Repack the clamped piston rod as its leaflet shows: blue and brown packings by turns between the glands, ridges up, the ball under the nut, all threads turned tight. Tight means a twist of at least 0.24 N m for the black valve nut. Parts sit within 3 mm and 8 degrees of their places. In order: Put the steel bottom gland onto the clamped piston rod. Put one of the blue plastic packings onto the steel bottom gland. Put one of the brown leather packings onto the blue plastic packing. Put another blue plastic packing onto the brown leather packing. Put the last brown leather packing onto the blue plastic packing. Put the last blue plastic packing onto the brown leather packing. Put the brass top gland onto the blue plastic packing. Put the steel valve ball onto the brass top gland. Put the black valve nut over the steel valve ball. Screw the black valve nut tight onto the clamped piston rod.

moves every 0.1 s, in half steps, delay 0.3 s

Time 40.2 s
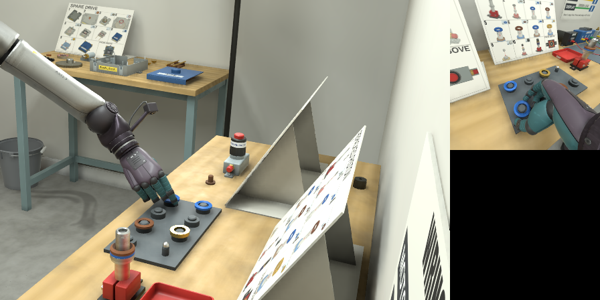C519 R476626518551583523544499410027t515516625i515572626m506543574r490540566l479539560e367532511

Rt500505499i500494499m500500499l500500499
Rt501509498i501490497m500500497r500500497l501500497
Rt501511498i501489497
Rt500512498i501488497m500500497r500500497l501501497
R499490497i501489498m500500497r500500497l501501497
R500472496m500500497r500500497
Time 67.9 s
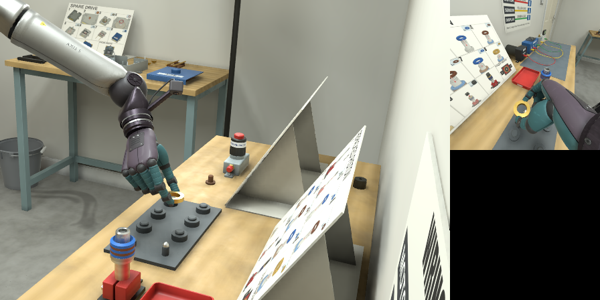C519 R480601469554584491486499401021t515520625i516569625m507544565r491541558l479540553e377519498

R449468379500514500500
R450484381500512500500r500502499e482466457
R455502395500510500500e490476467
R461518410e500488480
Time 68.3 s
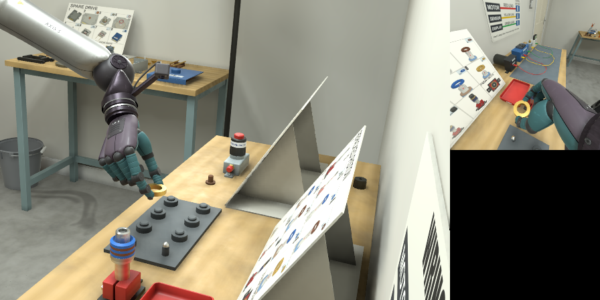C519 R473591452553584487478499403021t515520625i516569625m507545563r490542557l478541551e372510490

R473528433e507498494
R482532457e513506506
R491528476500502500500e514510508
R494520489e509508509
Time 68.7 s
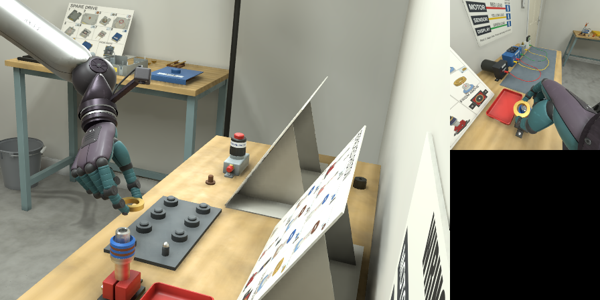C519 R466591435552584484473499404021t515520625i516569625m507545563r490543556l478541551e369506484

Re506506505
hold
hold
hold
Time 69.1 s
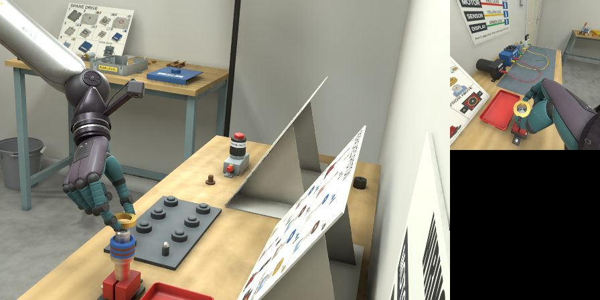C519 R465596431552584484472499404021t515520625i516569625m507545563r490543556l478541551e371507485

R499504497t502514497i501487497
R499508497
R497514497
R497516497
R499518497
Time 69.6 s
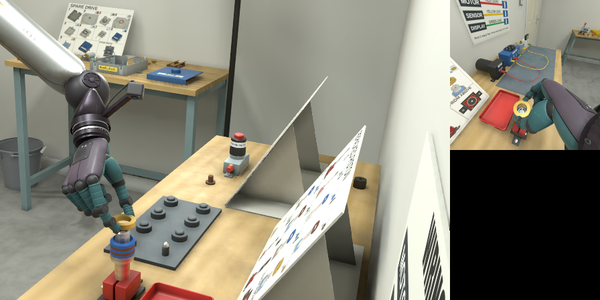C519 R465596431552584484472499404021t515520624i515569625m507545563r490543556l478541551e371507485

R499518497
R501520498
R498522499
R499522497
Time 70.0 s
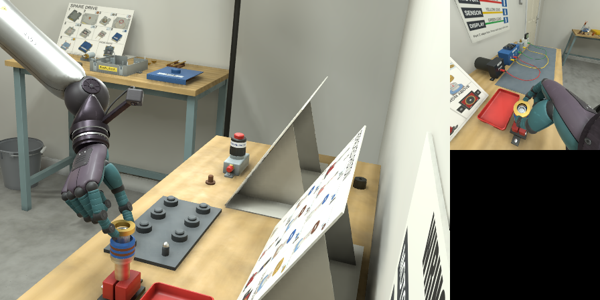C519 R464599431552584484472499404021t516521624i515569625m507545563r490543556l478541551e373508487

R499518497
R499512497
hold
Rt500513497
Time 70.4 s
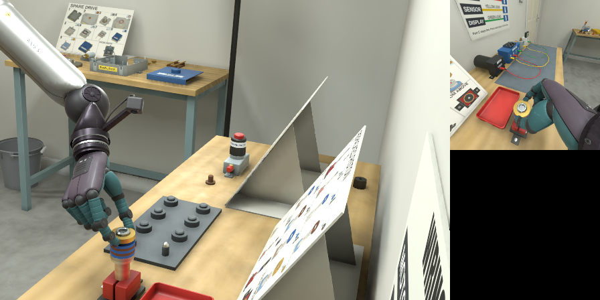C519 R464602431552584484472499404021t516521624i515569625m507545563r490543556l478541551e374510489

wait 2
Rt500507499i501493499
R499496497t500500501i500501500
R500482500t500498500i500502500
R501462503t500496500i500504500e483480479
R509438515500496500500t500491500i500511500m500499503r500499502l500499502e470470469
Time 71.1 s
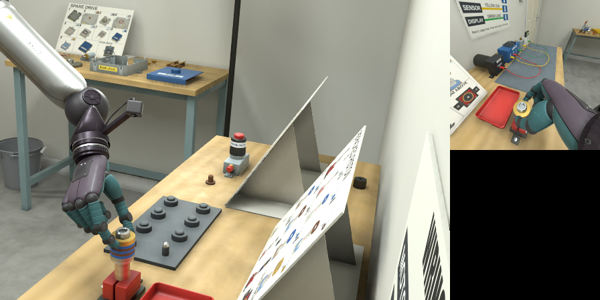C519 R464603431552584484472499404022t516520624i515569625m507545563r490543556l478541551e375511489

R517424531500492500500t499493500m500499507r500497503l500499504e465468465
R531444564500488500500t499497500i500507500m500498507r500499505l500499503e476484485
R543478589500484500500m500499507r500499503l501499505e498506510
R550524605499482502500m499500505r500501505l501499504
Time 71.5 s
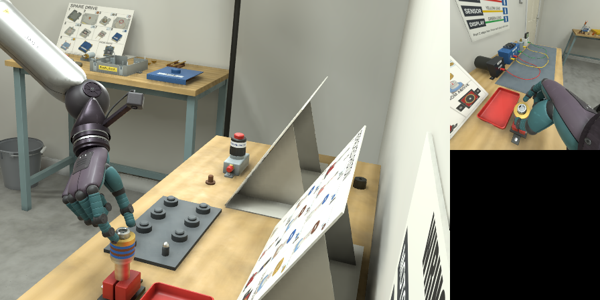C519 R465599432552584484472499404028t516516624i515574626m507545563r490543556l478541552e373508487

R550558605499480502500t500501500i500499500r500499505l501499504
R544582594499480502500r500499505l500500502
R538594582502482501500m500500501l500500501
R529592563502484501500
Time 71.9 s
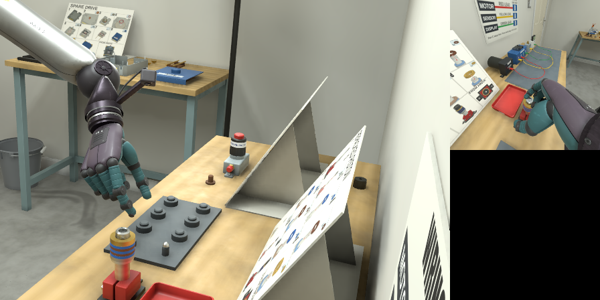C519 R471593444553584488480499402034t515513624i515581626m507543572r490541561l479540557e371508487

R523584547
R514568528
R506552516
R501532507500498500500
